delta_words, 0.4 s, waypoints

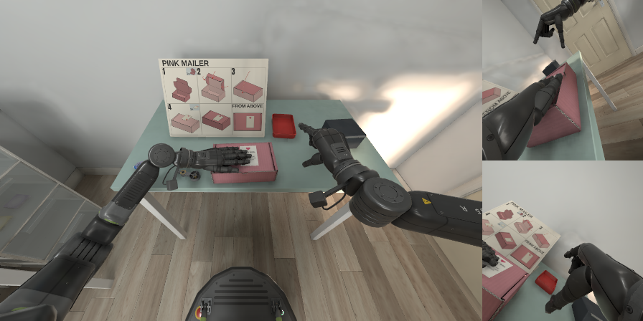R 181 330 332, -18 67 71, -15 -74 66, 71, tips 15 -12 123, 15 103 125, 6 44 74, -10 40 66, -22 39 60. L -55 482 335, 42 90 10, -88 43 -20, 30, tips 54 -104 74, 27 -144 97, 4 -155 101, -18 -146 96, -40 -123 85. Base. Head 0 42. Camera 1270, 0 77 64, 100 0 0

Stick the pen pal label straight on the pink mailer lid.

R away 1 open 1t500500500i500502499m500500500r500500500l500500500 L left 41 up 68 near 6 tipnear 1 tipleft 5 close 2t501501500i500500500m501502501r500502501l500500499 B500500500
